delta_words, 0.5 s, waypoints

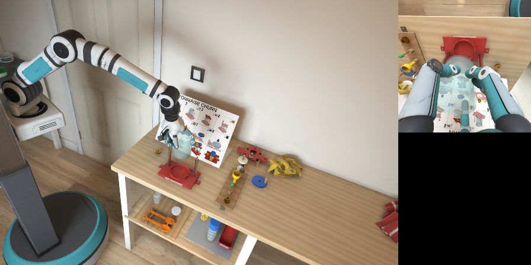R -17 737 880, 16 98 11, -21 -7 97, 66, tips 0 -26 144, 14 -4 146, 16 13 143, -43 61 147, -73 -23 146. Base. Camera 1815, 7 60 79, 99 -12 0

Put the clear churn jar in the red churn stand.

R right 2 down 81 away 2 tipaway 0 close 15t499509495i483502490m480497491r516472500l528514500 B500500500
